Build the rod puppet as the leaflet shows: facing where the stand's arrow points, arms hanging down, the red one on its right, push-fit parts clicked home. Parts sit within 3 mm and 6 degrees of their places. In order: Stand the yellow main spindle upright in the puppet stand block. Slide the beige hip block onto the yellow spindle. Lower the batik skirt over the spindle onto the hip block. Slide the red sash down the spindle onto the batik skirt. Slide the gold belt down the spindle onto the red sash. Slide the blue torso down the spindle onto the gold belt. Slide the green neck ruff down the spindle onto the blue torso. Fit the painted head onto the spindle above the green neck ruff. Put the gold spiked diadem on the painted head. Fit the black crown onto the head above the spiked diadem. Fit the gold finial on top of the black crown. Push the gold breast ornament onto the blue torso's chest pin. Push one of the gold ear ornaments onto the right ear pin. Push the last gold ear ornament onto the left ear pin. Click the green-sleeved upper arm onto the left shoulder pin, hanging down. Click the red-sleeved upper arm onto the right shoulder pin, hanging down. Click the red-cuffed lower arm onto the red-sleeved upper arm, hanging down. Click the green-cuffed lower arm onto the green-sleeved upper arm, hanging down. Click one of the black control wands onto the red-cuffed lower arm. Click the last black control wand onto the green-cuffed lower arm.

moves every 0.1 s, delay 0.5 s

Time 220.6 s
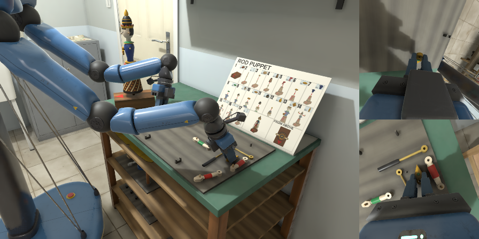C526 R546624423543588520543500410016e441581420 L479615489482592464429463440016e411574520

L493499490494491500500
L493499490494491499500
L493499490494491500500
L493499490494491500500
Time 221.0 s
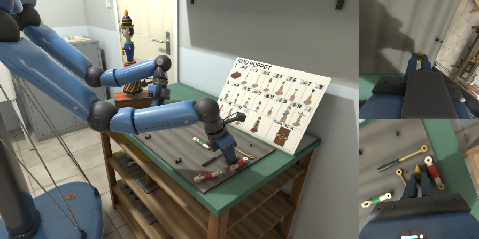C526 R546624423543588520543500410016e441581420 L476615484488588453438457435016e405581521

L493499490494491500500
L492497489496489502500
L491494489498488505500
L492493491500491508500
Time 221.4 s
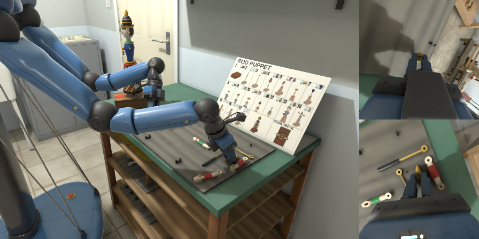C526 R546624423543588520543500410016e441581420 L472615480495583444447451431016e399587521

L493493493502493510500
L494492494502493510500
L494492493501494510500
L493491493501494510500
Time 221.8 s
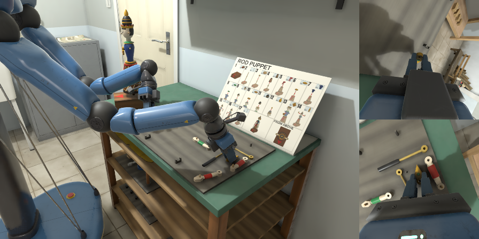C526 R546624423543588520543500410016e441581420 L469614476503578438459445428016e392593521

L493491494500494511500
L494492494499494510500
L494492493499494510500
L493491493499494510500
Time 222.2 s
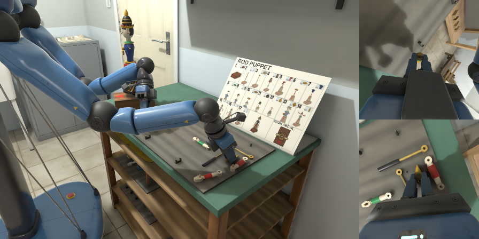C526 R546624423543588520543500410016e441581420 L466611472501580440476441422016e392593519

R500498500 L493491493498494510500
R500488500 L494491492497494510500
R498477502500499499500 L494491493497494509500
R491474511502496496500 L494490493497494509500
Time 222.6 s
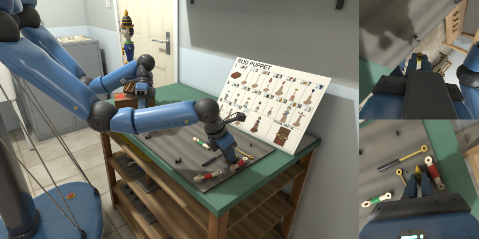C526 R546624423543588520543500410016e441581420 L463607469494579440493439421016e394591518

R485477518503493494500 L494491493496495509500
R489486513502495495500 L496494496497497505500
hold
L500500500
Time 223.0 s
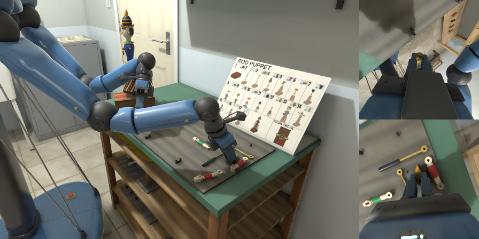C526 R546622423543588520543500410016e442581420 L460603466488576437511437423016e395590517

hold
hold
hold
L499499500
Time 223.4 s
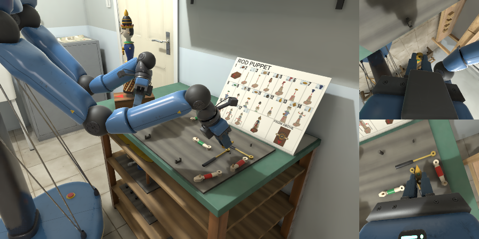C526 R541612429547584525549499413016e437585421 L458600463484572432523436427016e395589517

hold
hold
hold
R488491515504494495500 L497496497498497504500
R476482529507489490500 L494491494496495507500
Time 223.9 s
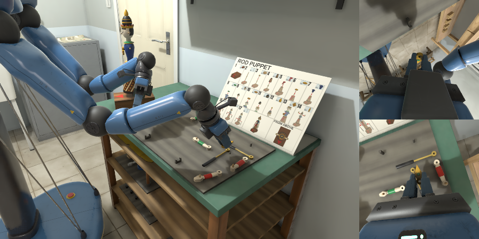C526 R541613429547584526549499413016e437585421 L458600463484572432523436427016e395590517

R471479533508488489500 L493490492495495508500
R471478534509487489500 L494490492494494508500
R472479535510487490500 L495490492493494507500
R472480534510487490500 L495490492493495507500
R471480534510487490500 L495490492493495507500
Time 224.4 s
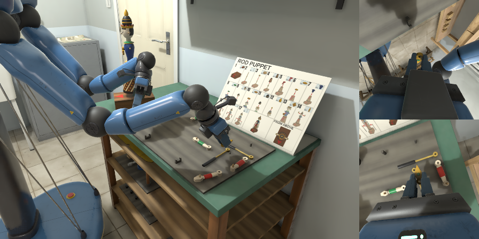C526 R541612430548584527550500413016e435587421 L458599463484571432524436427016e395590517

R470479535511487491500 L495490492493494506500
R469478535512487492500 L494489493493494506500
R469478534512487492500 L494488493492495506500
R470478533512487492500 L491486494492496505500
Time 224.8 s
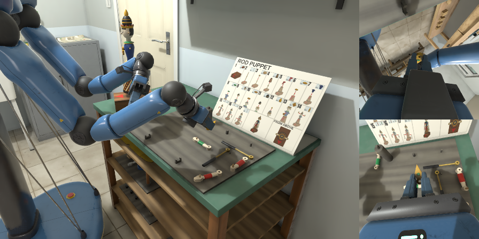C526 R527602446554568549567500425016e423596423 L455595459482562424540434437016e394591518

R469479533512487493500 L486483497492497506500
R469479533513487493500 L476474503492498508500
R469478533513487494500 L467466509492500509500
R468477532513487495500 L463461511492501509500
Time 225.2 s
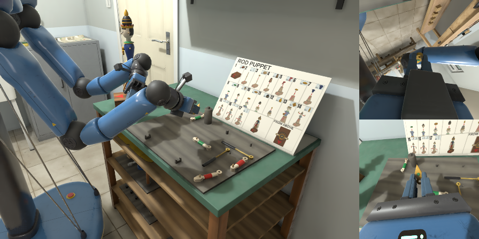C526 R514592461552552568580500439016e414601425 L452590456483552416552432448016e391593518

R468478531514487495500 L462461511491501510500
R469478531514487496500 L462461511491501510500
R469478531514488497500 L462460511490501509500
R468478530514488497500 L462460511489501509500
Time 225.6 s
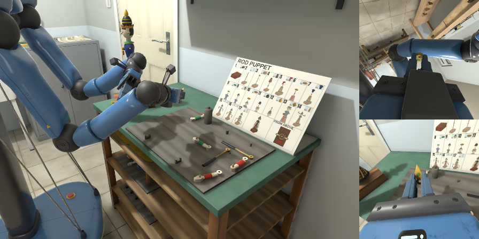C526 R501583476542532585590500456016e407604426 L446582455483540410561432459016e386596520

R468479530514487498500 L462460512489501509500
R468478530514487499500 L463459512489500508500
R468478529514488499500 L465462514489500508500
R468478529514488500500 L475471526490499510500
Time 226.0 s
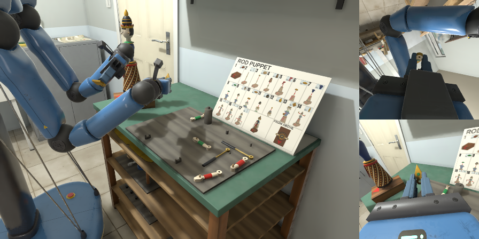C526 R487573490526511596597500474016e402606428 L429565460478525406571437467016e380600523

R469479529514487500500 L487480539492497512500
R469479529514487501500 L497489548493496513500
R469479528513488502500 L504496553494496514500
R472481525512490502500 L506499555495495514500
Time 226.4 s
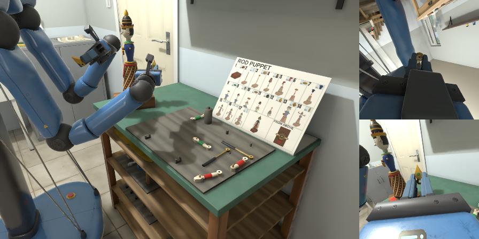C526 R473563504507489599600501493016e399606431 L413547465476507403578443476016e374603526

R477484522510491502500 L506498554495495514500
R483489519507493502500 L507498554494495514500
R489494516504496501500 L507498555494494513500
R494498510 L508499555493494513500
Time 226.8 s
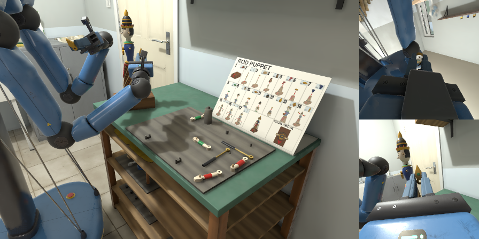C526 R459554517488468594599500512016e398606435 L406538481481492402588455487016e368605532

R498499505 L510500555493494512500
L516503553493493508500
L522507551493493505500
R500500499 L526510549493494503500
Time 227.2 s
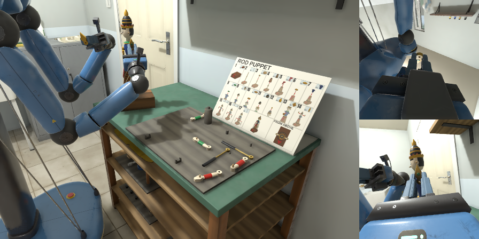C526 R449547527477454586597500526016e399606440 L408537505491481402597474497016e363606539

L528511548493493502500
L529512547493493502500
L529511547494493501500
L527510544494493501500
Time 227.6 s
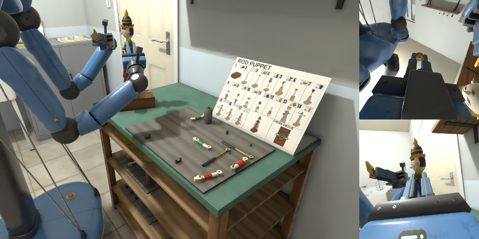C526 R447546531476453585596500527016e399605441 L413537529505470405599491508016e362605546

L524509538495494501500
L519507523496496500500
L514505508498497500500
L508502500
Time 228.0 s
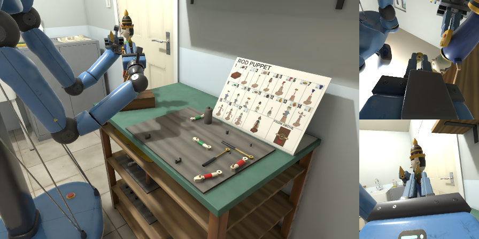C526 R447546530476453585596500527016e399605441 L425542550515460409598497518016e365602553

L503500498
hold
hold
hold
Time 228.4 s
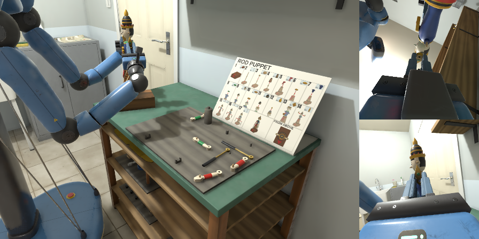C526 R447546530476453585596500527016e399605441 L434545565522454414597499525016e370598560

hold
hold
hold
hold
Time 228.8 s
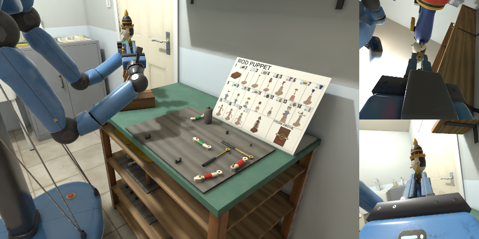C526 R447546530476453585596500527016e399605441 L437546565523453415596499527016e370598560

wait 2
R499491502 L501491498
R499481503 L501482496
R498475504 L501476495
R498474505 L502474495
R498478505 L502479494500500501500
R498485505501500501500 L501486494
R498491506 L501492494
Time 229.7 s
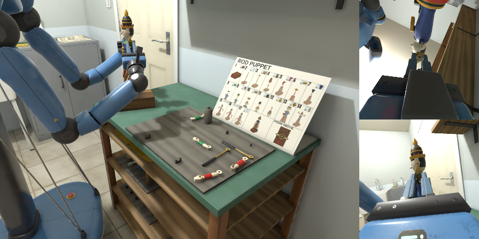C526 R447545531476453585596500527016e399605442 L437545565523453415596499527016e371598560

R498497506 L502497494
hold
R500500501 L500500499
hold
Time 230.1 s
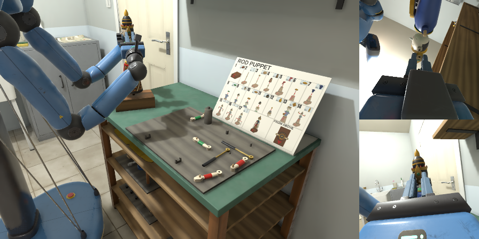C526 R446535533476453585596500527016e403603445 L438535563524454415596500527016e373596562

hold
hold
R499499501 L500499499
R499499502499500499500 L500499497
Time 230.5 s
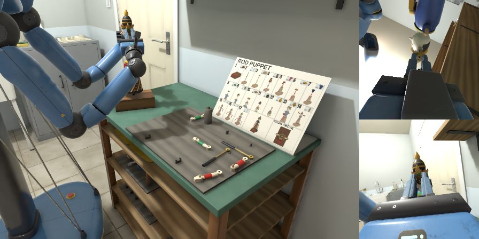C526 R446532535477452585596501527016e404603446 L439533560524454415596500527016e373596561

R499499503 L501500496
R499499503 L501500496
R499500504 L501500496
R499500504 L501500496
R498500504 L501499495
R499500504 L501500495500500499500
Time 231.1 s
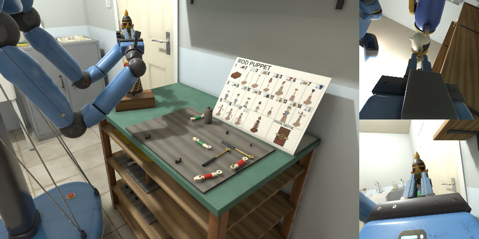C526 R446532536476453585596500527016e404603447 L439533560524454415596500527016e373596561

hold
R499500502 L500500497500500500500
hold
hold
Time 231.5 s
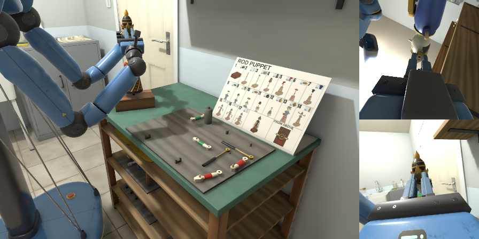C526 R445532537476453585596500527016e404602448 L439533558524453415596500527016e373597560

hold
R499500504 L501499495
R498500507 L502499493
R497500509 L502500491
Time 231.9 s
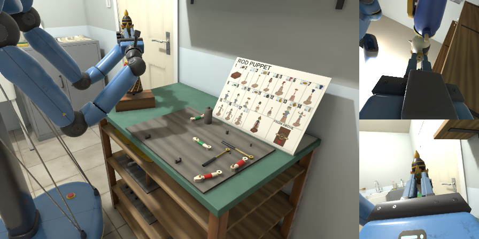C526 R445532538476453585596500527016e404602448 L439533557524453415596500527016e373597559

R496500510 L503500490
L503499489
R496500509499500500500
hold
hold
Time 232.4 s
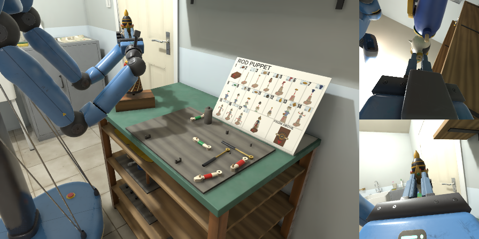C526 R445532538476453585596500527016e404602448 L439533557524452415596500527016e373597559

R497500507 L502499492
R498500505 L501499494
R498500503 L500499496
R499500501 L500500499
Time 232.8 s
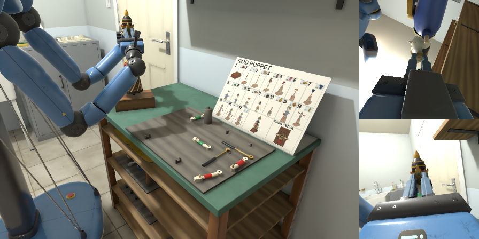C526 R445532539477452585596500527016e404602448 L440533557524452416596500528016e373598558

R500500499 L499500501
R501500497 L499500503
hold
R501500497
hold
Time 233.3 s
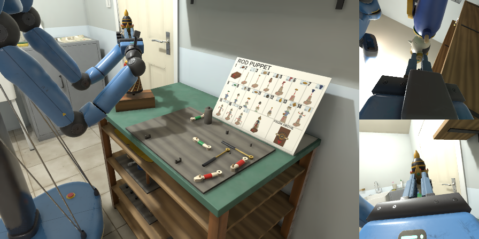C526 R445532539477452585596500527016e404602448 L439533557524452416596500527016e373597559

hold
hold
hold
hold
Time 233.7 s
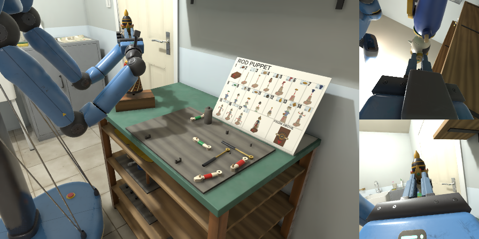C526 R445532538476453585596500527016e404602448 L439533557524453415596500527016e373597559

hold
R500500501
hold
L499500502
hold
R500500500
R501500496 L500500500
R502502492 L500500499
R502510491
R502517492
R502521492
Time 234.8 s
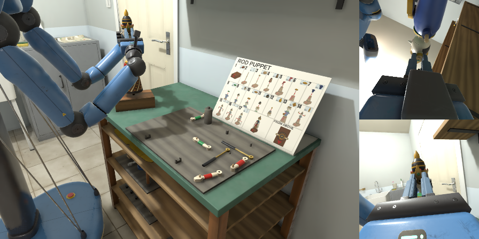C526 R445532538476453585596500527016e404602448 L439533557524453415596500527016e373597559

R502522492
R502521492
R502517493500500499500
R501510497
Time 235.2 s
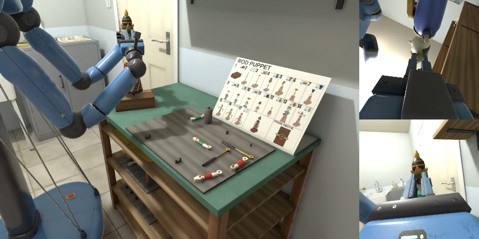C526 R446534535477453585596500527016e403603446 L439533557524453415596500527016e373597559

hold
hold
hold
hold
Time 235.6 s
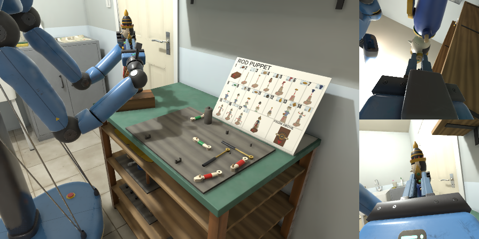C526 R447544531477453585596500527016e400605442 L439533557524453415596500527016e373597559

hold
hold
hold
hold
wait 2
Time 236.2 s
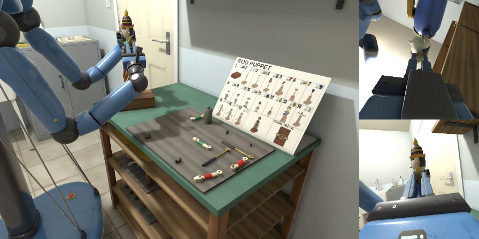C526 R447546531476453585596500527016e399605441 L439533557524453415596500527016e373597559

R499491501
R499482503
R499476504
R499474504500500501500
R498478505
R498485506
R498492506
R498497506
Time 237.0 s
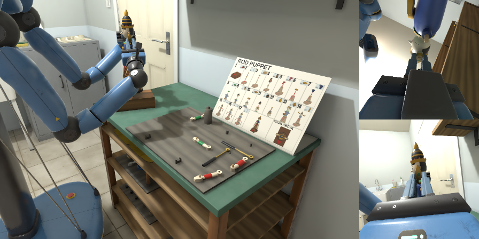C526 R447542531476453585596500527016e400605442 L439533557524453415596500527016e373597559

hold
hold
hold
hold
